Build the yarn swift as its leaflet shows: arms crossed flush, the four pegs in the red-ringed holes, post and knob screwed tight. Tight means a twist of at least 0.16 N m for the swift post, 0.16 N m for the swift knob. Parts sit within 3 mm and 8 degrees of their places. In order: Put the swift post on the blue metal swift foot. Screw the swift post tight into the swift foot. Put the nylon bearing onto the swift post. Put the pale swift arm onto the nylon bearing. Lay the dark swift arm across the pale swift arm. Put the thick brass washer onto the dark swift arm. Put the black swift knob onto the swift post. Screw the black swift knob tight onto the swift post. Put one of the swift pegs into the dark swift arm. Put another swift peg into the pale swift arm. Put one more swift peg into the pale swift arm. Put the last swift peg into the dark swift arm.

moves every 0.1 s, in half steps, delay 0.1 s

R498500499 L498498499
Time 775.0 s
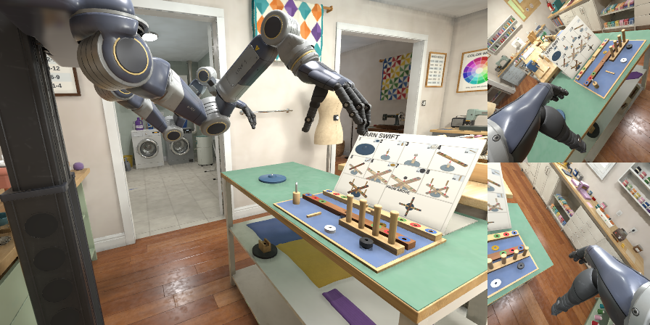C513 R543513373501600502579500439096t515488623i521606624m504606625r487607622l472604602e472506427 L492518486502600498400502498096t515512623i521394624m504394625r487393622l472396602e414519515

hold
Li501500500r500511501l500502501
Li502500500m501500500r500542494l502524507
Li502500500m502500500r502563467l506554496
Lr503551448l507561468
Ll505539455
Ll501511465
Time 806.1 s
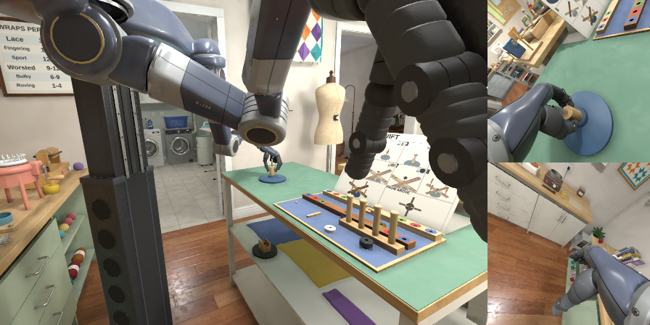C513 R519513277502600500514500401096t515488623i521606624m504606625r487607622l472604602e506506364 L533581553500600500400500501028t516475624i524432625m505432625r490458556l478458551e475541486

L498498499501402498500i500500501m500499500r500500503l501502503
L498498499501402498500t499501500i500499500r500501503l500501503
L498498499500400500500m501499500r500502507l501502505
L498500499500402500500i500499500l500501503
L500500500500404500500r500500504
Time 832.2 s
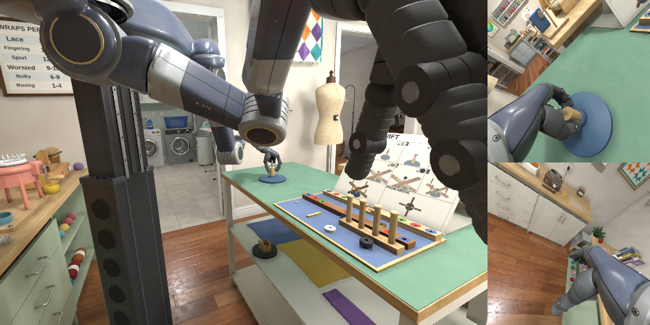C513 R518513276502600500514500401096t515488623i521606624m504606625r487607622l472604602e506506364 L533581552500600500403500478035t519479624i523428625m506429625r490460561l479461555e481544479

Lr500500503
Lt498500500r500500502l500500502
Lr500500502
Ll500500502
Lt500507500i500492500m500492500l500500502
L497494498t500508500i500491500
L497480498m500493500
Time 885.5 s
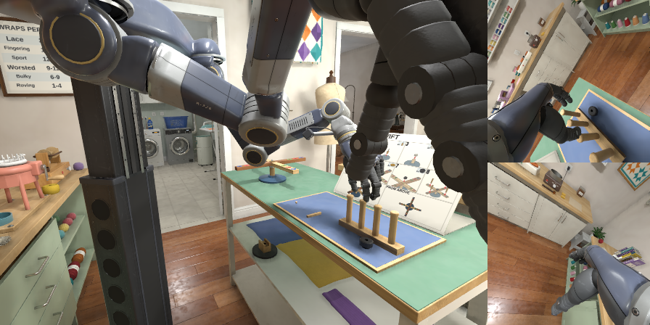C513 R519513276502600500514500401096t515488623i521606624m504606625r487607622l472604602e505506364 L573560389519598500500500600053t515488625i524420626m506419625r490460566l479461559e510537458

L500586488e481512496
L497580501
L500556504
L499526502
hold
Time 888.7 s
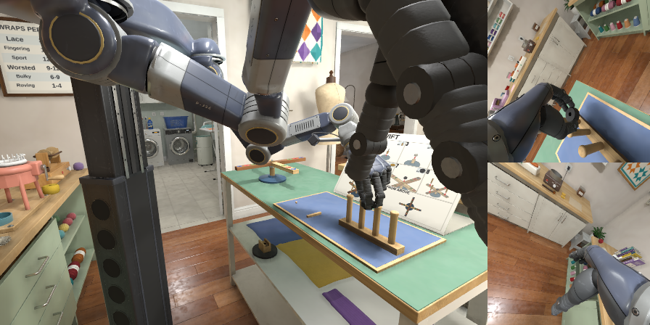C513 R518513276502600501514500401096t515488623i521606624m504606625r487607622l472604602e505506364 L573557390520598499499501600024t516474624i524434625m506434625r490459557l478459551e509537461

L489480567483436497500
L488490576483432497500t501488497i498507498m500505498r499498499
L488496581483432497500
L490498582484432496500
L490498582486432497500
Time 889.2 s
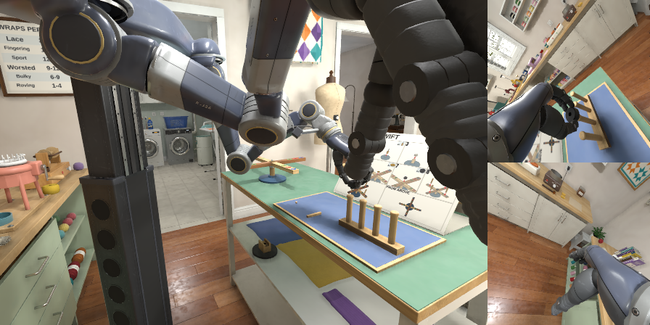C513 R518512276502600500514500401096t515488623i521606624m504606625r487607622l472604602e505506364 L571553410524597497442517580025t516474624i524434625m506434625r490457556l478458551e484549459

L490498582485432498500
L490498582483432497500
L489498584484432496500
L487498583486432497500
L486498580486432497500
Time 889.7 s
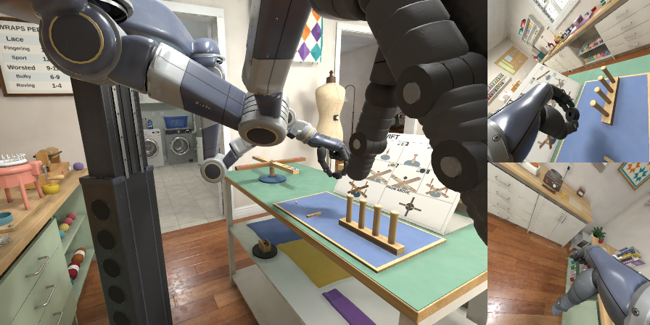C513 R518513276502600500514500401096t515488623i521606624m504606625r487607622l472604602e505506364 L569553432528596498407528526025t516474624i524434625m506434625r490457556l478458551e464551450

L486498580484432496500t500487497i499508498
L486500580484432496500
L484500581483432497500
L484500581485432498500
L483500582486432501500
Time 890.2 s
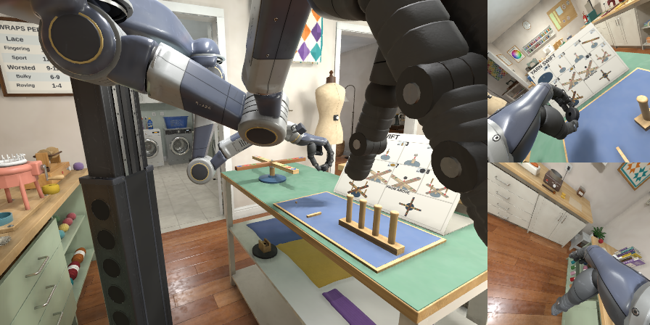C513 R518513276502600501514500401096t515488623i521606624m504606625r487607622l472604602e505506364 L565552454531595502413529461025t515474624i524434625m506434625r490457556l478458551e458551446

L481500586487432502500
L478500591487432506500
L476500594488432509500
L475498596489432512500
L472500597489432512500e574494547
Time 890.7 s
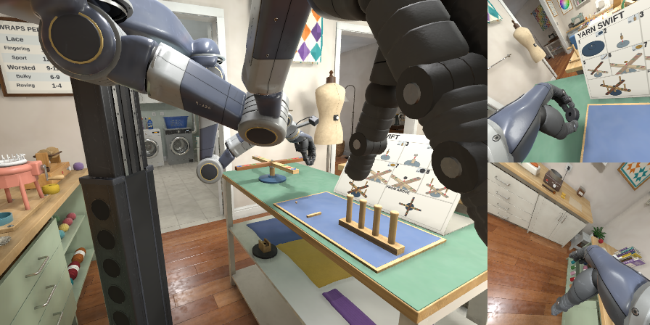C513 R518513276502600501514500401096t515488623i521606624m504606625r487607622l472604602e505506364 L559552479524597508454519413025t515474624i524434625m506434625r490457556l478458551e470551453

L470500596487430511500e572490548
L469500598487430511500e570484547
L469500595487432511500
L467500594489434512500
L469500586489438512500
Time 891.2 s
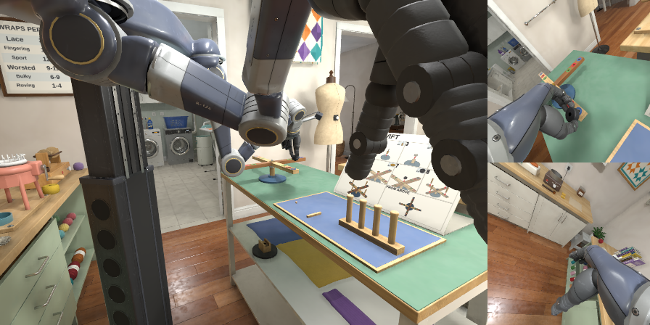C513 R518513276502600500514500401096t515488623i521606624m504606625r487607622l472604602e505506364 L550553506509599506516505401025t515474624i524434625m506434625r490457556l478458551e488547465

L471500583490442510500e562472520
L470500584491442508500e573468498
L468500588491438508500e586458499
L466502591488434509500e589442519
L464502595487432511500e581426544
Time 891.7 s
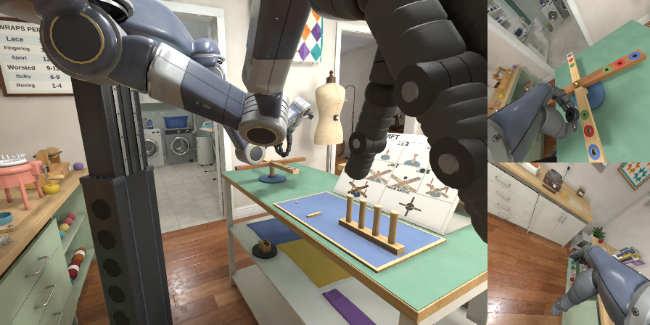C513 R518513276502600500514500401096t515488623i521606624m504606625r487607622l472604602e505506364 L542553529499600497568499427025t515474624i524434625m506434625r490457556l478458551e508536469

L466502591490438510500e564418565
L470504580491444508500e542416575
L472504569493450508500
L479516548495466504500
L486532524499484502500
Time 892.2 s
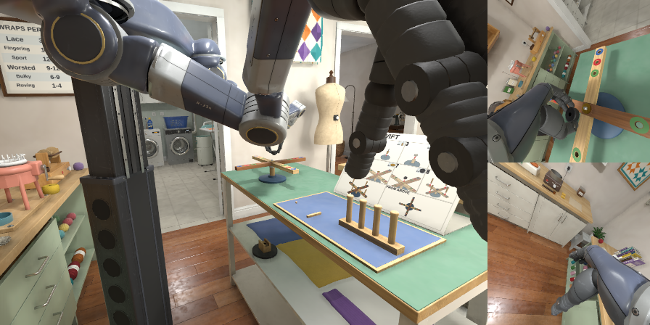C513 R518512277502600500514500401096t515488623i521606624m504606625r487607622l472604602e505506364 L534555551495599485596501472025t515474624i524434625m506434625r490457556l478458551e518515488

L494526506500494500500
L498510499
hold
hold
hold
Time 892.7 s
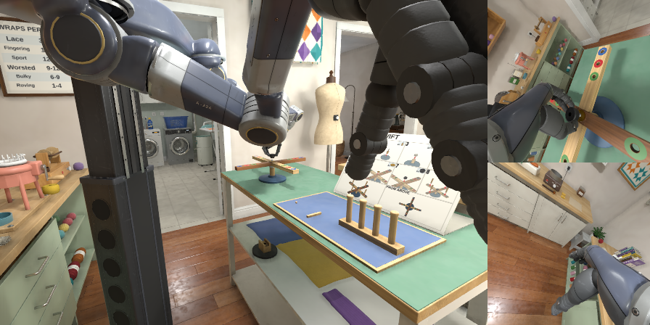C513 R519513276502600500514500401096t515488623i521606624m504606625r487607622l472604602e505506364 L533560552496599484597501477025t515474624i524434625m506434625r490457556l478458551e518514490

hold
hold
L495498497
hold
hold
hold
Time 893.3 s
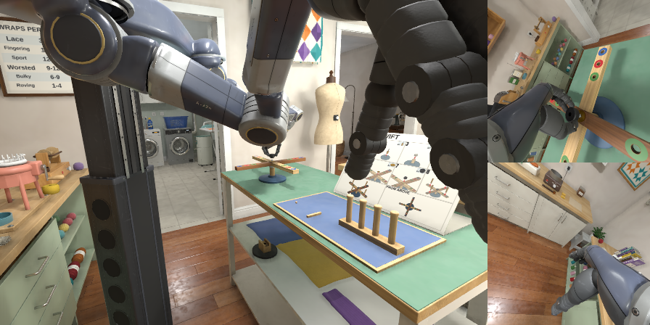C513 R518513276502600500514500401096t515488623i521606624m504606625r487607622l472604602e505506364 L533560552496599484597501477025t515474624i524434625m506434625r490457556l478458551e518514489

L498500499
L497502501503500499500
L496506500
L497508498
L497508498
L497508498
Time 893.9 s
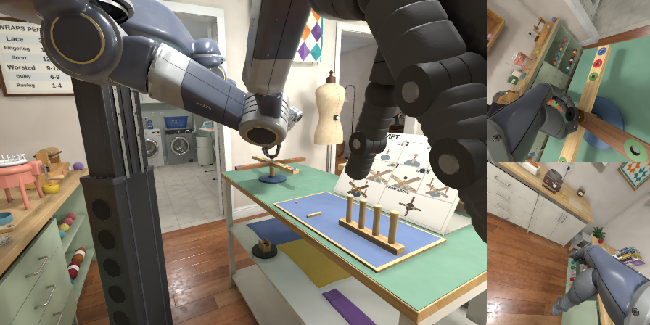C513 R518513276502600500514500401096t515488623i521606624m504606625r487607622l472604602e505506364 L533562553496599485597501477025t515474624i524434625m506434625r490457556l478458551e517515489

hold
hold
L498500499500508500500
L498500499500520500500
L499500497501538498500
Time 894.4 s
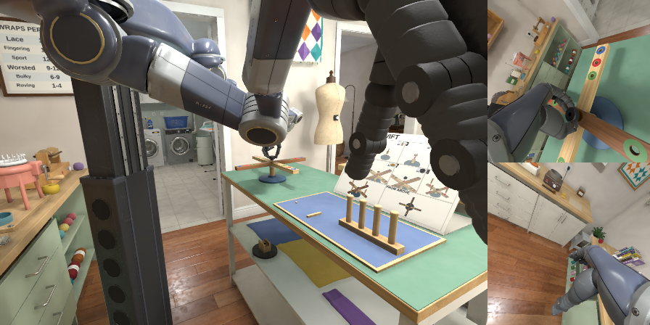C513 R518513276502600500514500401096t515488623i521606624m504606625r487607622l472604602e505506364 L533563553495599485596501473025t515474624i524434625m506434625r490457556l478458551e517517488

L499500497501558498500
L500500496500580500500
L500500496500596500500
L499500495500602500500
L499500495500604500500m501504499
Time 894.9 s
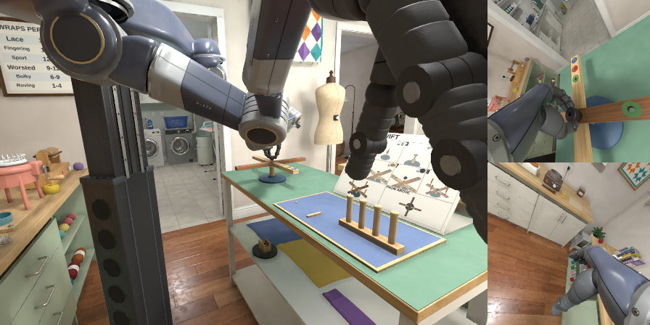C513 R519513276502600500514500401096t515488623i521606624m504606625r487607622l472604602e505506364 L533563552488599491558500419024t515474624i524434625m506434625r490457556l478458551e506535474

L497500494500604500500
L497500494500604500500
L496500495500604500500
L494500494501604498500t499488497
L494500494501602498500
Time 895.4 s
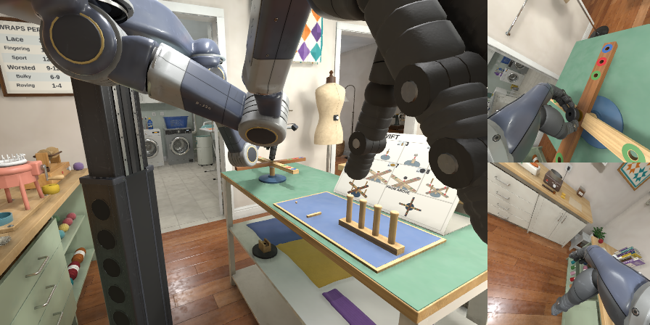C513 R518512276502600500514500401096t515488623i521606624m504606625r487607622l472604602e505506364 L533563552485599505466499406025t516474624i524434626m507434625r490457556l478458551e490545467

L493500496500602500500
L492500498500604500500
L492500498501604498500t500490498
L492500498499604497500
L491498499498596499500
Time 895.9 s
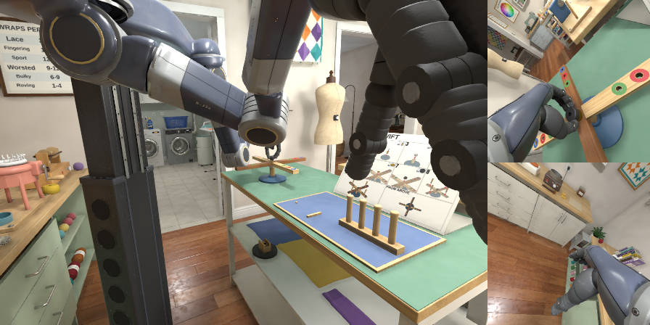C513 R518513276502600500514500401096t515488623i521606624m504606625r487607622l472604602e505506364 L533563552496599515404500473025t516474624i524434626m507433625r490457556l478458551e487543477

L493494500500560500500
L494490499500524500500
hold
Lt499491498
Li499508498m500504499
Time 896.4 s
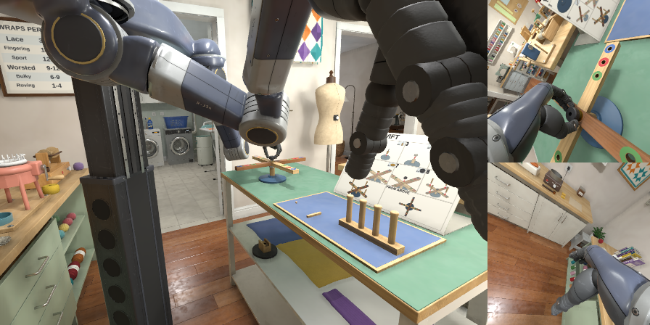C513 R519512277502600500514500401096t515488623i521606624m504606625r487607622l472604602e505506364 L532562552501599515401500510025t516473624i524433626m507433626r490457556l478458551e487540483

Lt499492498
L496494500498498499500t499494499i499506499m500503499
L496498502484494500500t500498500i499502500m500501500
L500504504469484501500t500501500i500499500m500499500
L500506504477460500500t500502500i500498500m500498500
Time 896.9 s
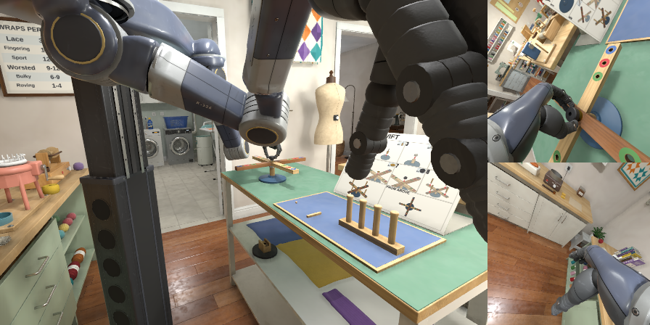C513 R518513276502600500514500401096t515488623i521606624m504606625r487607622l472604602e505506364 L532562552501600507400500507026t515474625i524432626m507432626r490457556l478458551e489537486

L497504501491436499500t501503500i500497500m500497500
L499500497498418499500t501504500i500496500m500496500
L499496497500406500500r500501501l500500501
L498496496502400501500t500501499i500498499m500499499r500502504l501502503
L498498499502398501500r500501503l501503504
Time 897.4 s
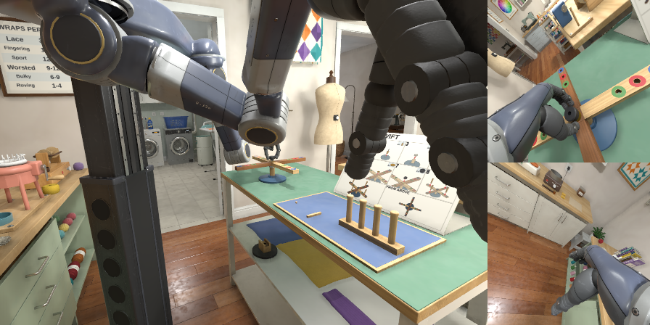C513 R519513276502600500514500401096t515488623i521606624m504606625r487607622l472604602e505506364 L532563552500600499420499441036t516479625i524428626m507428626r490457556l478458551e488545472

L498498499502398501500t499500500r500501506l501502506
L498498499500400500500
L500498500500400500500i500501500l500500503
L500498500502398501500r500500502l500500502e542482508
L498498499502398501500r500500502
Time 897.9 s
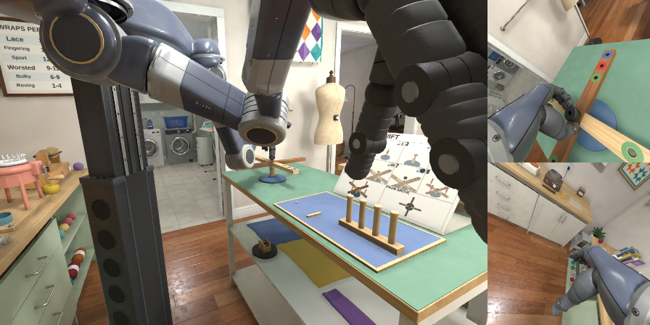C513 R518512276502600500514500401096t515488623i521606624m504606625r487607622l472604602e505506364 L533563552501600499502499400035t515479624i524428625m507428625r490459563l478461558e495544466

L498498499499398502500
L498498499499398502500r500500501
L499496497499398502500r500501501
L499496497499398502500
L498496499499406502500
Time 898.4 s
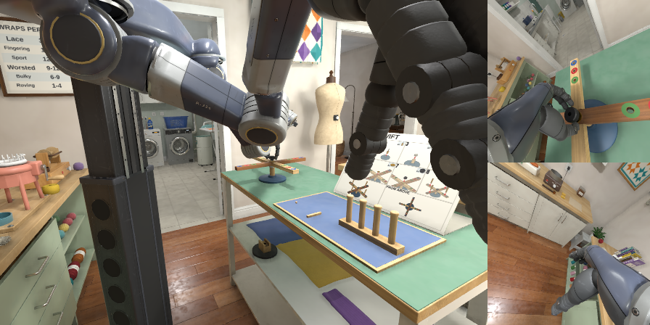C513 R519513276502600500514500401096t515488623i521606624m504606625r487607622l472604602e505506364 L533563552500600500583500444035t515479624i524429625m507428625r490459565l478461559e512530476

L497496498500442500500
L497496498500478500500
L497498498500496500500
hold
Lt500495500i500504500m500504500
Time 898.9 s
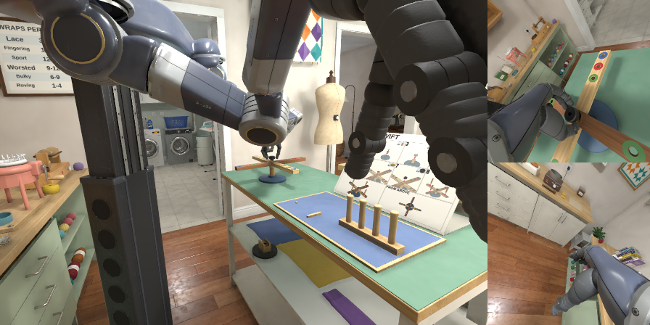C513 R518512276502600500514500401096t515488623i521606624m504606625r487607622l472604602e505506364 L533563552499600500597501477035t515479624i524429625m507428625r490460566l478461559e516523481

L498498499500502500500
L498498499500504500500t500495500i500504500m500505500
L497498498501508498500t499500500i500504500m500505500
L497498498501512498500t500492498i499503499m499503499
L497498498500528500500t502480494i499508498m499507497r500500497l501499498
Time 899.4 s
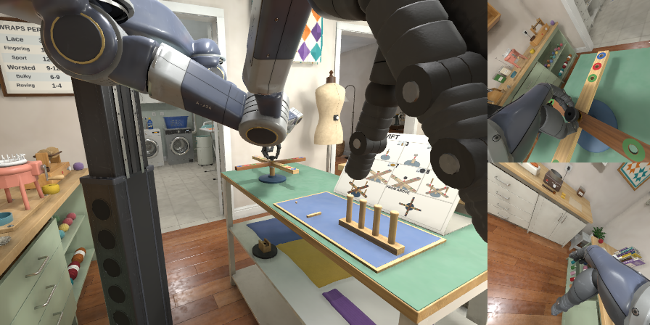C513 R519512277502600500514500401096t515488623i521606624m504606625r487607622l472604602e505506364 L533563552500600501596500473027t515476625i524434625m507434625r490460566l478461559e515525480

L498498499500550500500t503470489i498511496m499510495
L498498499500574500500t502476492i499509497m500509496r500500497l501500497
L496498500500594500500t501481494m500507497r500500497l500500498
L496498500500602500500t500484495i499507498m500506498l500500498
L496498500500604500500t500483495i499508498m500507498r500500497l500500498
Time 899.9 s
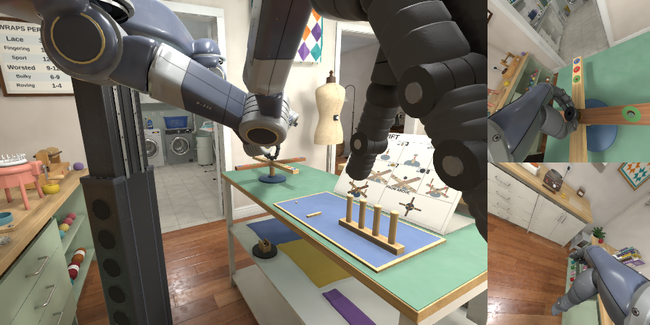C513 R519513276502600500514500401096t515488623i521606624m504606625r487607622l472604602e505506364 L533563552500600500568500427023t516472624i524434625m506434624r490460562l479460556e507536471

L496498500500604500500t500480494m500508497r500499497l501499498
L497498498501604498500t500478493i498510498m500509497l501499498
L498498499501604498500i498510497r500499497l500499498
L497498501500604500500l500500498
L497498501498604499500t501480493r500499498l500499498
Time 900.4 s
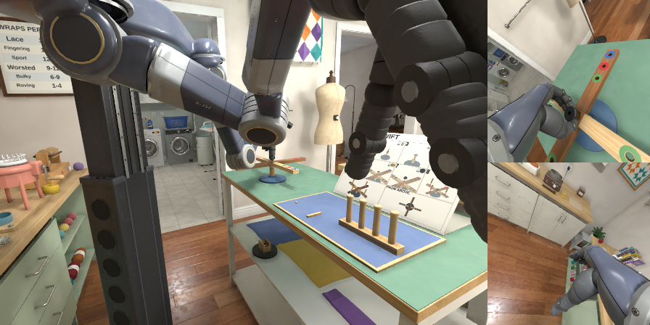C513 R518512276502600500514500401096t515488623i521606624m504606625r487607622l472604602e505506364 L533563552499600500468500405023t515472624i523433625m506434625r490459558l479459553e490546467

L497498501499604497500e488490546
L497498501499604497500t500481494r500498499l500499499
L498498499498604499500
L498498499498604499500
L498496499498598499500
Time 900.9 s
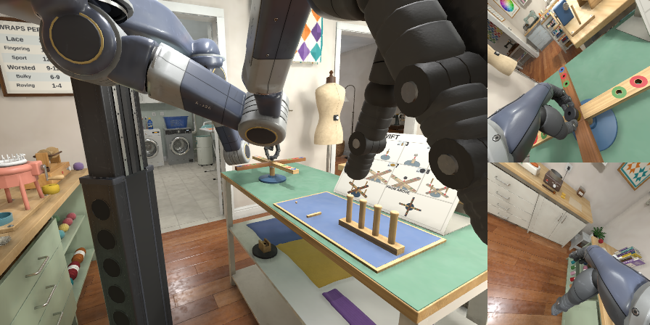C513 R518512276502600500514500401096t515488623i521606624m504606625r487607622l472604602e505506364 L533564552499600501404500473023t515472624i523434625m506434625r490457556l478458551e489540482

L497496501498562499500
hold
L497496498
L497496498501500498500
Lt500487497i499506499m501505498
